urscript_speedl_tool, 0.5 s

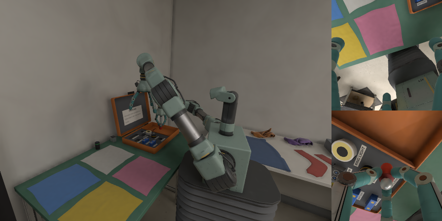R -24 487 1216, 1 100 -1, 87 -1 -49, 20, tips 0 -17 146, 14 8 146, -18 10 146. L -103 226 814, 0 100 0, 32 0 95, 142, tips 0 82 147, 71 -41 147, -71 -41 147. Base. Camera 622, 1 28 96, 100 -4 0

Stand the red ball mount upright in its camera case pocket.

speedl(in_tool([-0.045, -0.091, 0.000, 0.00, 0.00, 0.00]), a=5) # right
rq_move(246) # right
set_thumb([0.000, 0.000, 0.000]) # right
set_index([0.000, 0.000, 0.000]) # right
set_middle([0.000, 0.000, 0.000]) # right
speedl(in_tool([0.000, 0.000, -0.001, 0.00, 0.00, 0.00]), a=5) # left
rq_move(0) # left
set_thumb([0.000, 0.000, 0.000]) # left
set_index([0.000, 0.000, 0.000]) # left
set_middle([0.000, 0.000, 0.000]) # left
set_base([0.000, 0.000, 0.000])
